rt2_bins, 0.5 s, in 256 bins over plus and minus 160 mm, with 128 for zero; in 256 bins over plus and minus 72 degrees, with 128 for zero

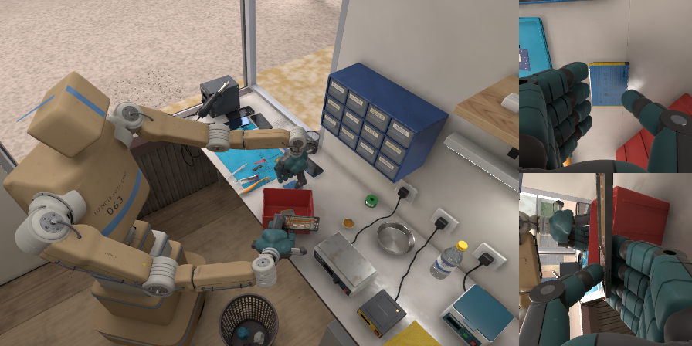R 661 110 154, 8 93 -36, 14 -37 -92, 0, tips 0 -15 179, 43 10 183, 14 10 183, -14 10 183, -43 10 183. L 668 431 52, -1 0 -100, 70 -71 -1, 44, tips 0 36 180, 43 -33 184, 14 -33 184, -14 -33 184, -43 -33 184. Camera 715 -584 1213, -13 66 -74, 98 19 -1

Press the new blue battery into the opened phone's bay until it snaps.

0 128 128 128 128 128 128 255 128 128 128 128 128 128 128 128 128 128 128 128 128 128 128 129 128 119 128 128 128 184 128 128 128 128 128 128 128 128 128 128 128 128 128 128 128
